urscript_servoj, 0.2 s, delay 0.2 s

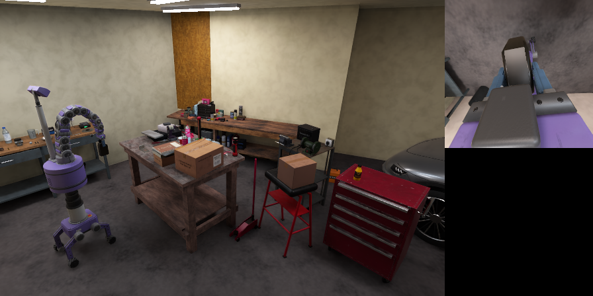R joints -1 4 4 30 -10 15 7, 418 -5 258, 0 1 -100, 0 -100 -1, 54. Torso joints 192. Base. Camera -836 -2696 1391, 71 57 -40, 63 -78 0
servoj([-0.0219, 0.0769, 0.0702, 0.5268, -0.1785, 0.2693, 0.1184])
rq_move(107)
set_torso([0.192])
set_base([0.000, 0.000, 0.0000])

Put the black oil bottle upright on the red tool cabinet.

servoj([-0.0254, 0.0764, 0.0694, 0.5257, -0.1767, 0.2715, 0.1204])
rq_move(128)
set_base([-0.008, -0.012, -0.0013])
